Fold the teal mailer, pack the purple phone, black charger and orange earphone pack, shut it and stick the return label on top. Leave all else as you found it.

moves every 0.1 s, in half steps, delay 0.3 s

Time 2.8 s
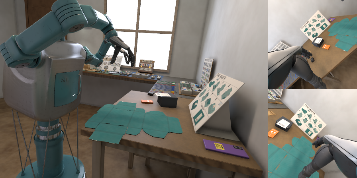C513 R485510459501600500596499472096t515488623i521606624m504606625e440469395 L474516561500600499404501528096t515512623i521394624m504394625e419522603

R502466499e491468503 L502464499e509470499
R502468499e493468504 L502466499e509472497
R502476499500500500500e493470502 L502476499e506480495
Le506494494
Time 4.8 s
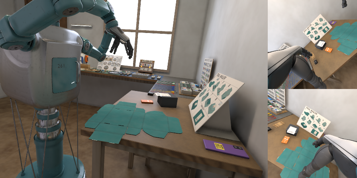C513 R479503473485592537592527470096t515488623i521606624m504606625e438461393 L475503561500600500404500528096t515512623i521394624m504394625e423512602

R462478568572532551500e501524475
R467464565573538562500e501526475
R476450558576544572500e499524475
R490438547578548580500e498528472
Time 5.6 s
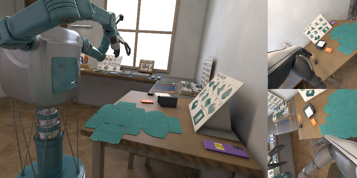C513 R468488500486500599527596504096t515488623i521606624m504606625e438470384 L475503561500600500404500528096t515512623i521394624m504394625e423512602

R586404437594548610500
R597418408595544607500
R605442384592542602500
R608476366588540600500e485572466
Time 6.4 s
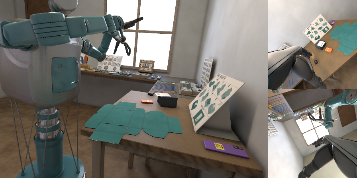C513 R508460465596480521474479594096t515488623i521606624m504606625e435493371 L475503561500600500404500528096t515512623i521394624m504394625e423512602

R520612393561526594500e470558476
R496618411555522592500e469554478
R477618426548518588500e469548480
R462616432539516583500e466542481
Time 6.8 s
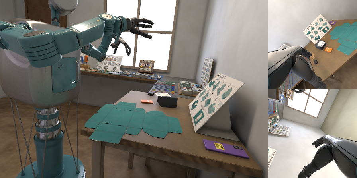C513 R518482438589544506527436572096t515488623i521606624m504606625e429506365 L475503561500600500404500528096t515512623i521394624m504394625e423512602

R454616425528514578500e460538479
R449622407513512573500e457534476
R452626385495510565500e455530476
R455620375482504553500e458522479
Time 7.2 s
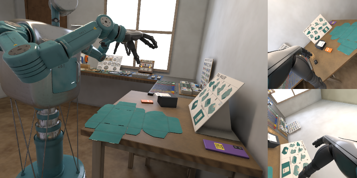C513 R510506425555582516568445549096t515488623i521606624m504606625e421516361 L475503561500600500404500528096t515512623i521394624m504394625e423512602

R459600383477498541500e464514481
R462578400480494531500e471508485
R468560419482494524500e478504489
R473546437486494519500e484502491
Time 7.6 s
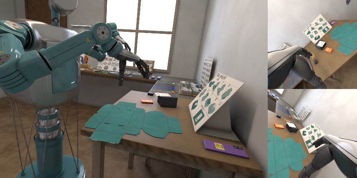C513 R498532401516598510587481545096t515488623i521606624m504606625e411521356 L475503561500600500404500528096t515512623i521394624m504394625e423512602

R477534453490494514500e488502492
R482524469493496510500e491502495
R491512483
hold
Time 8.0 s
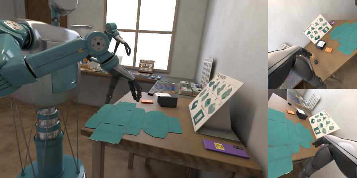C513 R491544384499600499586501550096t515488623i521606624m504606625e407522354 L475503561500600500404500528096t515512623i521394624m504394625e423512602

hold
R500502500m500499500 L501506496m500501500
R500512500t500506501i500494501m500494500 L514530475502504501500t500494501i500506501m500506500e491500501
R500522500t500511501i500489501m500488500 L528558450501510502500t500489501i500511501m500512500e486504504
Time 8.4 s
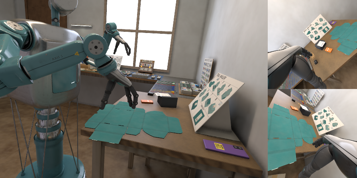C513 R489546381496600497586505551096t515488623i521606624m504606625e407522354 L475503561500600500404500528096t515512623i521394624m504394625e423512602

R500528500t500511501i500488501m500488500 L533572439499512502500t500489501i500512501m500512500e492500500
R500530500t500513500i500488500m500488500 L534576437499512502500t500487500i500512500m500512500
R500530500t500512500i500489500m500488500 L532576437500512500500t500488500i500511500m500512500
R500528500t500512500i500489500m500488500 L532576437500512500500t500488500i500511500m500512500
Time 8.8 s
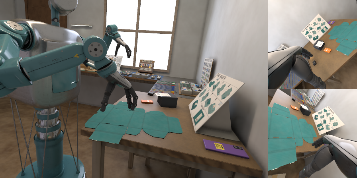C513 R489549381496600497586505551086t515496624i521596626m504597625e406523354 L479511554499600501405499532085t515504624i521404626m504403625e422512602

R500528500t500505500i500498500m500498500 L534574437500514500500t500495500i500502500m500502500
R500528500t500514499i500492499m500496499 L534574437500514500500t500486499i500508499m500504499
R500530500t500502500i500498500m500497500 L534574435500512500500t500498500i500502500m500502500
R500530500t500508500i500493500m500495500 L534574435500512500500t500492499i500507499m500505499
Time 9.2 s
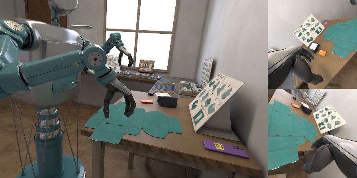C513 R489556381496600497586505551058t515510624i521583626m504583625e404526354 L486527541498600501408497540057t515490624i521417626m504417625e424507602

R500528500t500496500i500501500m500499500 L536574438500512500500t500504500i500499500m500501500
R500528500 L535574440498512499500
R500528500m500501500 L533574439498512499500m500499501e593424436
R500528500 L532576437500512500500e596454427
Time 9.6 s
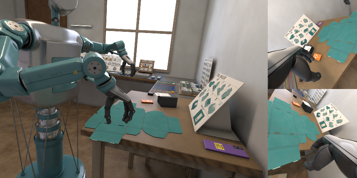C513 R489563381496600497586505551046t515518624i521577625m504579625e403528355 L494545526497600503413496549045t515482624i521423625m504420625e437488599

R500530500 L534576435499512502500e593482422
R500530500 L534574435499512502500e585504421
R500528500 L534574435498512499500e578506415
R500526500e499506504 L531570440498512499500e568512416
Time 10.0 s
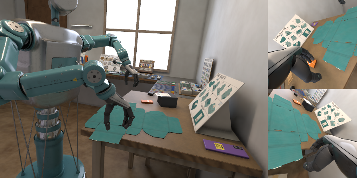C513 R489569381496600497586505551052t515513624i521580625m504580625e402531356 L501561513496600504418494556051t515486624i521420625m504419625e457477584

R500516500e499504504 L520544462e539512447
L509516486e515510479
R498500501500500500500 Le500502500
hold
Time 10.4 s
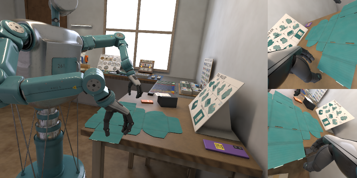C513 R489574381496600497586505551052t515513624i521580625m504580625e402532357 L506574502495600504422494562052t515487624i521420625m504419626e470479568

hold
R500502500
hold
hold
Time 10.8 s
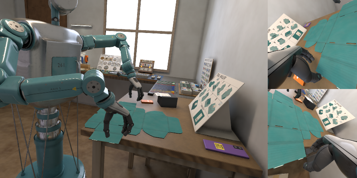C513 R489574381496600497586505551052t515513624i521580625m504580625e401532357 L507574502496600503422495562052t515487624i521420625m504419626e470479568

R501498498
hold
hold
hold
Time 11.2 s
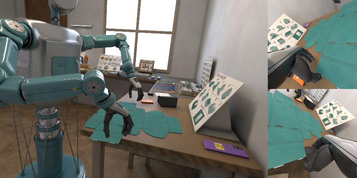C513 R489574381496600497586505551052t515513624i521580625m504580625e402532357 L507574502496600503422495562052t515487624i521420625m504419626e470479568

R502524501 L499524502
R506550502 L499544502
R503552503 L501544502e512528487
R501538502 L500530500e510512486
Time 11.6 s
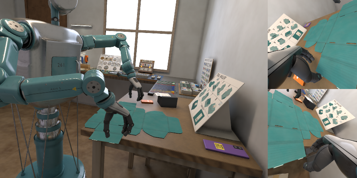C513 R489575381496600497586505551052t515513624i521580625m504580625e402532358 L507576502496600503422495562052t515487624i521420625m504419626e470480568

R500520500 L500514500e503506497
hold
hold
Li500499500
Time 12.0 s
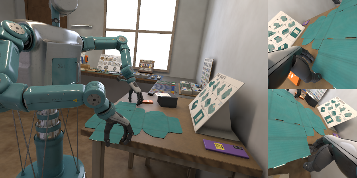C513 R490584381496600497586505551052t515513624i521580625m504580625e402536359 L507582502496600503422495562051t515487624i521421625m504420625e472484567

hold
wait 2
R498502499 Li500498500
Li500498501m500498500
hold
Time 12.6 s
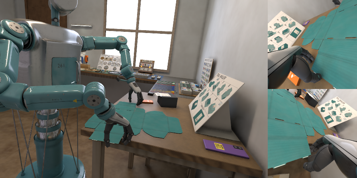C513 R490584381496600497586505551052t515513624i521580625m504580625e402536359 L507582502496600503422495562051t515487624i521421625m504420625e472484567

hold
R484500504500502500500 L491506501502502501500i501497500m500500501
R467500506500504500500 L482506505502506501500m500501500e501492498
R451500510500506500500 L471506506501506502500e497490503
R442500512500506500500 L465504506501508502500e493498510
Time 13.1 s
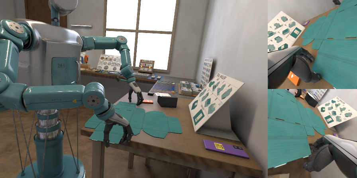C513 R489584381496600497586505551052t515513624i521580625m504580625e400536359 L507582502497600503422495563052t515487624i521420626m504419625e472484567

R438498512500506500500 L464504508501508502500i500502500e491502514
R435502514502508501500 L464504508501508502500i500503500e491502514
R440502511501508502500 L467504506501508502500i500504500e492498512
R444500512499506502500 L469504507501508502500i500505500e497492503
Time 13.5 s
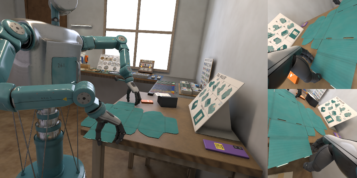C513 R476584384496600497588505547052t515513624i521580625m504580625e389535355 L501582503497600503426496567054t515487624i521416625m504419625e470484569

R453500511500504500500 L473504506i500505500e499490502
R462500509502504501500 L477504506502504501500e497496503
R478500504 L484504504e500494500
R491498501 L491504503501502502500i501504500e501500498
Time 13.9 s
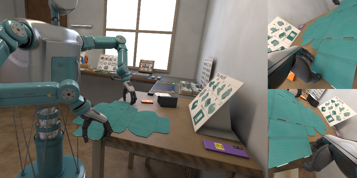C513 R466584386495600497590505543052t515513624i521580625m504580625e378534351 L495582504497600503429495570053t515487624i521418625m504419625e469483571

Li500501500e500502500
hold
hold
hold
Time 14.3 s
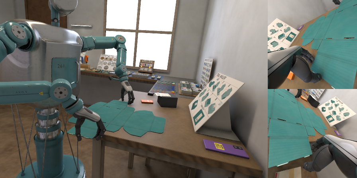C513 R462584387495600498591505542052t515513624i521580625m504580625e376532350 L493582505497600504430495571052t515487624i521421625m504419625e468483572

hold
Li501500500
Le495516511
R502496501t500497500i500503500m500503500 L499500502t500503500i501496500m500497500
R504476499t500491500i500509500m500509500 L504480501t500509500i500489500m500490500e490498514
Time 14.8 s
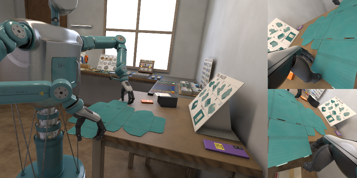C513 R462584387495600498591505542052t515513624i521580625m504580625e376532350 L493582504496600504430495571051t515487624i521421625m504420625e468483572

R507454496t500486500i500514500m500514500 L507456496t500514500i500482500m500485500e492472506
R498442493501494496500t500483500i500516500m500516500 L507434492500504500500t500517500i500482500m500483500
R480446492506482494500t500483499i500513500m500517500 L503426490498508499500t500517499i500488500m500484500
R456454487512468487500i500508500m500512500 L498420485499514498500i499494499m500489500
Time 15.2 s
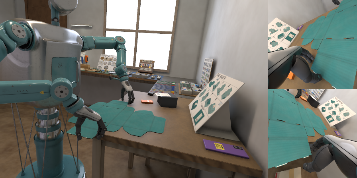C513 R462580387495600498591505542064t515508624i521586625m504586625e377531349 L493579505496600504430494571064t515492624i522413625m504413625e466482575

R436470484515456484500t500494499i500506499 L493422481499518498500i499496499
R429476480519452481500 L492422477496520499500
R435476480519454481500 L494426477496520499500t500501500
R451480483515464484500 L497442482498516499500e480420456
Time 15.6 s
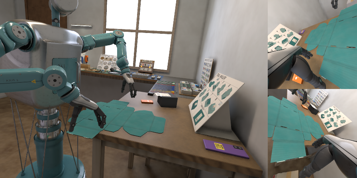C513 R456570385502600504583496556096t515489623i521603625m504605625e367519344 L494564502498600503436496576096t515511623i521397625m504395625e463467573

R462488486512474489500 L498458487500512500500e485440462
R468492488509478492500 L497466491500510500500e485450462
R469490491509478492500 L495466490498510499500e480446456
R477492493506484494500 L499474491e485458462
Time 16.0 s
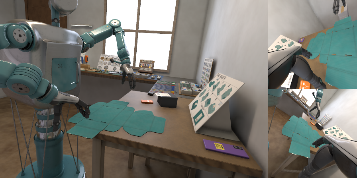C513 R444565382512598517561479577096t515488623i521606624m504606625e359503341 L493550498499600501446499584096t515512623i521394624m504394625e459451565

R490496497503492497500 L502488494499502498500e493482481
Le497496495
Le500500500
Le500500500
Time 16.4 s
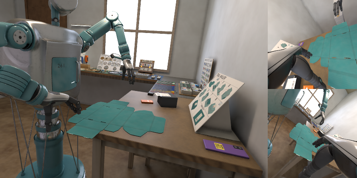C513 R439563380514596524549472582096t515488623i521606624m504606625e358497341 L492544496500600500451500587096t515512623i521394624m504394625e456443558

R498500499
hold
hold
L503498503
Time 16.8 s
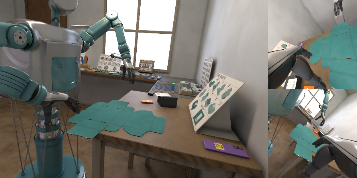C513 R439563381514596524549472583096t515488623i521606624m504606625e358497341 L492544496500600500451500587096t515512623i521394624m504394625e455443558

L510494509499496498500
L519490519497492495500
L527486529497488495500
L534480538496486493500e481506536
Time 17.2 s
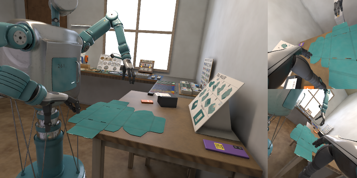C513 R439563381514596524549472583096t515488623i521606624m504606625e358497341 L493543496501600500450500587096t515512623i521394624m504394625e455443559

L538478545494484492500e475516553
L541478557494480492500e470522562
L543478565492478491500e467528565
L542478569490476493500e464536570
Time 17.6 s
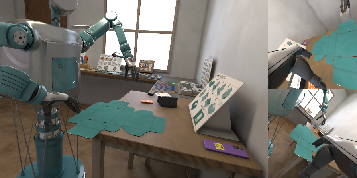C513 R439563380514596524549472583096t515488623i521606624m504606625e358497341 L499540503506600497443505582096t515512623i521394624m504394625e451445568

L534486573489476496500e461546572
L528494573486478498500e459558571
L521502567483480501500e461568567
L516512557482482503500e464580562
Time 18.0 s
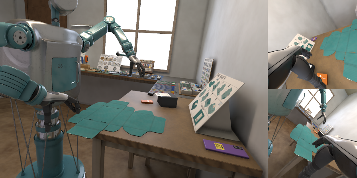C513 R439563381514596524549472583096t515488623i521606624m504606625e358497341 L508535516512599492431514571096t515512623i521394624m504394625e444452582

L507524544479486506500e468590555
L502534528478490510500e476600545
L494544513479498513500e484610533
L487554494483506514500e492618519
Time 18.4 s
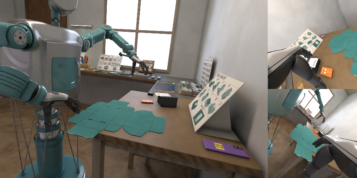C513 R439563381514596524549472583096t515488623i521606624m504606625e358497341 L512537529512597481421521558096t515512623i521394624m504394625e436470596

L486556477487516515500e503618503
L487556460491522514500e518618489
L490554443495528511500e531612474
L489548426498532508500e542604458
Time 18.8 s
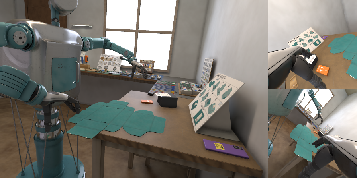C513 R439563381514596524549472583096t515488623i521606624m504606625e358497341 L510548529500594466420521557096t515512623i521394624m504394625e434494601

L488538409498538506500e552594445
L484526397501544504500e560580433
L480516389501548502500e568564422
L478506389502550499500
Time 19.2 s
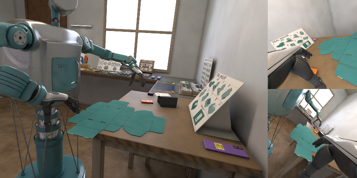C513 R439563381514596524549472583096t515488623i521606624m504606625e358497341 L507557516488593464432518571096t515512623i521394624m504394625e442517593

L475496392506550495500
L472488399508550494500
L472484408509548492500
L471480416509546490500
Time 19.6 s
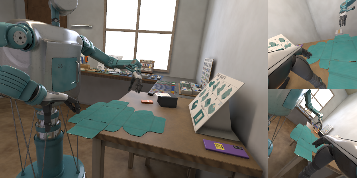C513 R439563381514596524549472583096t515488623i521606624m504606625e358497341 L502560493475593473462516591096t515512623i521394624m504394625e456528575

L472478427510542488500
L475478440510538488500
L477480451510534488500
L481482461509528490500
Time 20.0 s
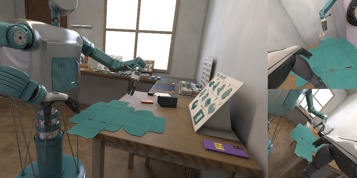C513 R439563381514596524549472583096t515488623i521606624m504606625e358497341 L495556473475596490500510599096t515512623i521394624m504394625e468528556

L487484469509522492500
L490488478506516494500
L492492485504510495500
hold
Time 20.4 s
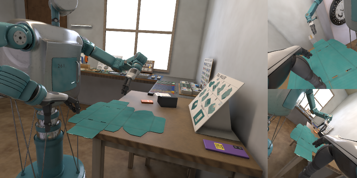C513 R439563381514596524549472583096t515488623i521606624m504606625e358497341 L491552465481598502522502597096t515512623i521394624m504394625e473525545

L499498498500502500500
L500500500
hold
hold
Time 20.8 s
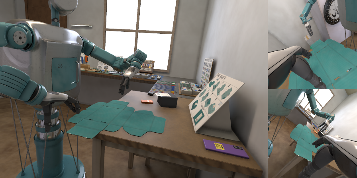C513 R439563381514596524549472583096t515488623i521606624m504606625e358497341 L490551463484599505527500596096t515512623i521394624m504394625e474524542

Rt510489496i501509496m500514496
Rt510482492i502507497m500516496
Rt510483491i503506497m500515495
Rt512489493i502507496m500515493
Rt511495496i501508495m500515492
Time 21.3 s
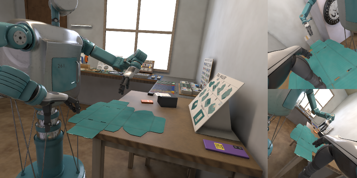C513 R439563381514596524549472583096t523478620i522612622m504618623e358497341 L490551463483599505527500596096t515512623i521394624m504394625e474524542

Rt510498498i501510494m500514492
Rt512498496i501511493m500510494
Rt513497494i501511492m500507496
Rt512496494i501510492m501505497
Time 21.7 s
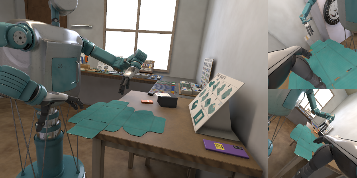C513 R439563381514596524549472583096t535470614i524619617m504634615e358497341 L490551463483599505527500596096t515512623i521394624m504394625e474524542

Rt508499497i501510492m501505497
Rt507499498i501510491m500505497
Rt511500495i501507492m500504497
Rt512498493i501504495m500504497
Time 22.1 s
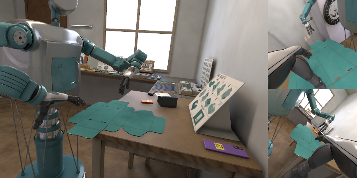C513 R439563381514596524549472583096t550469609i525633608m504644609e358497341 L490551463483599505527500596096t515512623i521394624m504394625e474524542

Rt512497492i501505495m500504497 Lt500501500i500499500
Rt511500493m500504497 Lt500506497i500492496m500495497
Rt512500492i500504495m500503498 Lt499514493i500484491m500488493
Rt511499491i500500499 Lt500520488i500479486m500482488
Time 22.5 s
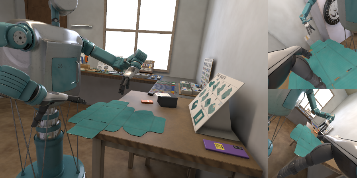C513 R439563381514596524549472583096t564471605i526640601m504650605e358497341 L490551463483599505527500596096t515512623i521394624m504394625e474524542

Rt509500493m500500499 Lt501517487i500481485m500482487
Rt510501492m500501499 Lt500511490m500488490
Rt510502491m500503496 Lt500505494m500494494
Rt510502491
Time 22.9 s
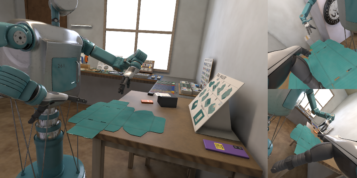C513 R439563381514596524549472583096t579472596i527643597m504654602e358497341 L490551463483599505527500596096t515529614i521378615m504379616e474524542

Rt508501492m500502497 Lm500499499
Rt507502494
Rt508502490m500502497
Rt508501488m500503496e496510499
